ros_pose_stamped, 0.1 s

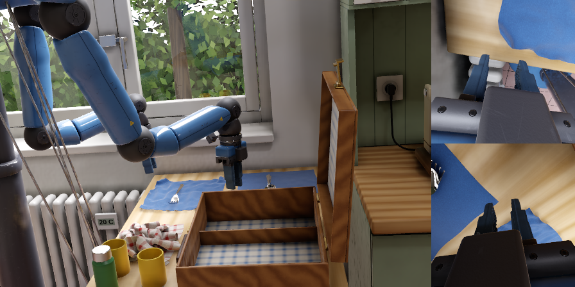R 511 -123 69, -4 -6 -100, -90 -44 6, 24. L 369 218 64, 9 -6 -99, -54 -84 0, 40. Base. Camera -185 -1514 659, 41 87 -28, 89 -45 -10
right_pose: {position: {x: 0.5111, y: -0.1225, z: 0.0687}, orientation: {x: 0.848, y: -0.529, z: -0.002, w: 0.034}}
right_gripper: {position: 0.0244}
left_pose: {position: {x: 0.3689, y: 0.2176, z: 0.0635}, orientation: {x: 0.958, y: -0.281, z: 0.049, w: 0.015}}
left_gripper: {position: 0.0400}
base: {forward: 0.0000, left: 0.0000, turn_left: 0.000}

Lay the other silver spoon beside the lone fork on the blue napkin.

right_pose: {position: {x: 0.5295, y: -0.1556, z: 0.0694}, orientation: {x: 0.886, y: -0.460, z: -0.003, w: 0.047}}
left_pose: {position: {x: 0.3690, y: 0.2176, z: 0.0635}, orientation: {x: 0.958, y: -0.281, z: 0.049, w: 0.015}}
base: {forward: 0.0000, left: -0.0001, turn_left: 0.000}
